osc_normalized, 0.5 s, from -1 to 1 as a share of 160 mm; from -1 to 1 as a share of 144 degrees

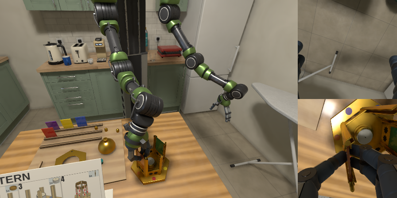R 732 -296 983, -1 12 -99, -26 96 12, 0, tips 0 -7 145, 12 7 146, -12 7 146. L 568 400 839, 0 0 -100, -100 0 0, 126, tips 0 75 145, 12 -74 147, -12 -74 147. Base. Camera 1056 -428 1484, -75 38 -54, 45 89 1

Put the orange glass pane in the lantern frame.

[0.000, 0.000, 0.000, 0.000, 0.000, 0.000, 0.84, 0.000, -0.134, 0.042, 0.000, 0.113, 0.035, 0.000, 0.126, 0.040, 0.000, 0.000, 0.000, 0.000, 0.000, 0.000, -1.00, 0.000, 0.000, 0.000, 0.000, 0.000, 0.000, 0.000, 0.000, 0.000, 0.000, 0.000, 0.000]
